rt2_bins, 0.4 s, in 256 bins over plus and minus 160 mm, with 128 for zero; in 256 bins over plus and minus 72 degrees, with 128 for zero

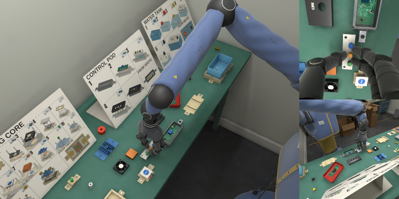R 720 102 838, 0 0 -100, -98 22 0, 9, tips 0 -16 177, 15 15 178, -15 15 178. Camera 488 703 1888, 24 -61 -75, -93 -37 0

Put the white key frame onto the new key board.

0 128 128 135 128 128 128 255 128 130 127 128 126 128 128 127 127
